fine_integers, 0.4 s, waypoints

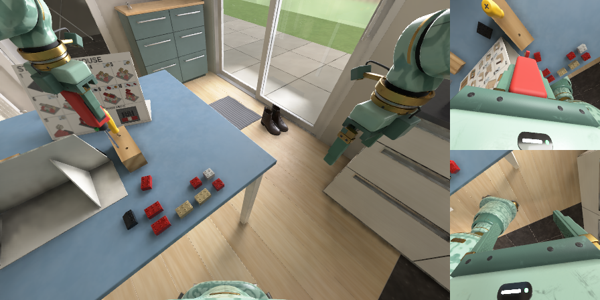R 400 -279 263, 0 0 -100, 42 -91 0, 110. L 512 343 283, 2 1 -100, -26 -96 -1, 42. Base. Head 0 50. Camera 159 0 550, 64 0 -77, 0 -100 0
40032,-27918,26305,30657,6770,-25,11000,51237,34326,28272,-31032,4179,-305,4177,0,0,0,-14,8737

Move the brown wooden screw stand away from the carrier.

40005,-27934,26311,30661,6771,-27,11000,55768,36532,26655,-30255,8519,-358,3182,1,2,0,-20,8737
